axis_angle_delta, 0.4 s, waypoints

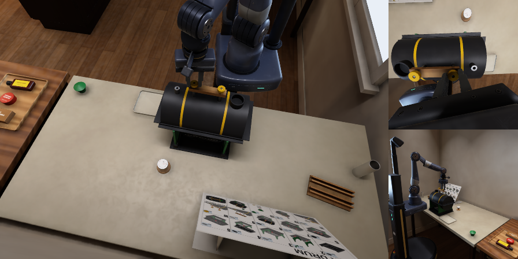R 329 -203 1068, 0 0 -100, 8 -100 0, 26. Base. Camera 799 -197 1630, -47 0 -88, -3 100 1

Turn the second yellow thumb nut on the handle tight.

position: 0.1 0.0 0.0; rotation: 0.00 0.00 -1.00 11.0; gripper: 1.3
base: 0.0 0.0 0.0
